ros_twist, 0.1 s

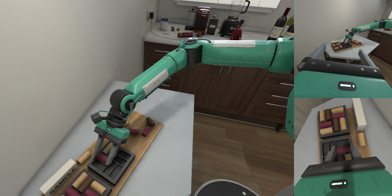R 720 40 47, 23 59 -77, 94 -35 0, 48. L 408 422 295, 68 -72 -13, -73 -67 -12, 110. Base. Camera 542 306 554, 10 -77 -63, -99 -16 4

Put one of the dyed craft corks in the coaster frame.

right_twist: {linear: {x: 0.000, y: 0.000, z: 0.000}, angular: {x: 0.00, y: 0.00, z: 0.00}}
right_gripper: {position: 0.061}
left_twist: {linear: {x: 0.000, y: 0.000, z: 0.000}, angular: {x: 0.00, y: 0.00, z: 0.00}}
left_gripper: {position: 0.110}
cmd_vel: {linear: {x: 0.000, y: 0.000}, angular: {z: 0.00}}
